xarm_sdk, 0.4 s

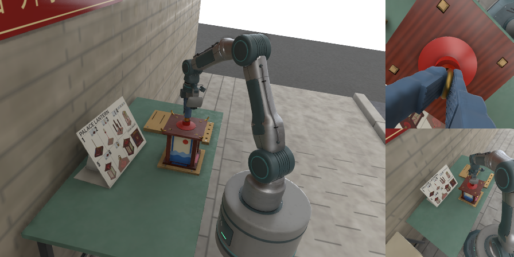R 216 -511 282, 0 0 -100, 0 100 0, 6. Base. Camera 580 738 985, -26 -82 -51, -96 24 11
arm.set_servo_cartesian([216.0, -511.5, 281.9, 179.8, -0.2, -180.0])
arm.set_gripper_position(57)
base.move(0.0, 0.0, 0.0)

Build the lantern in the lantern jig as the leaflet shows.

arm.set_servo_cartesian([220.1, -513.4, 282.5, 180.3, 0.4, -236.5])
arm.set_gripper_position(0)
base.move(0.1, 0.1, 0.0)
